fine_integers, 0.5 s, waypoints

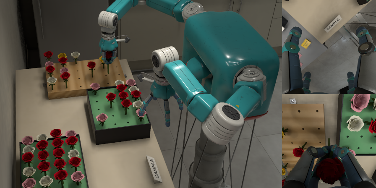R 421 -337 159, 1 0 -100, 74 67 1, 1, tips 0 -5 122, 5 0 124, 0 9 123, -8 0 124. L 349 227 305, 0 0 -100, 0 -100 0, 126, tips 0 73 123, 73 0 123, 0 -73 123, -73 0 123. Base. Camera 752 1315 1259, -23 -76 -61, -96 26 3
42063,-33654,15919,12769,28668,86,132,0,-536,12246,528,0,12369,0,936,12267,-823,0,12374,34943,22738,30477,31414,-7,-31,12610,0,7273,12311,7281,0,12308,0,-7281,12308,-7280,0,12308,0,0,0

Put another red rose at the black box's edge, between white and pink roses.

44640,-26380,14022,12770,28663,115,0,0,533,11574,-1517,0,11043,0,-676,11264,1228,0,11091,34949,22745,30489,31411,-7,-23,12610,0,7274,12311,7281,0,12307,0,-7281,12308,-7280,0,12308,1,-1,0
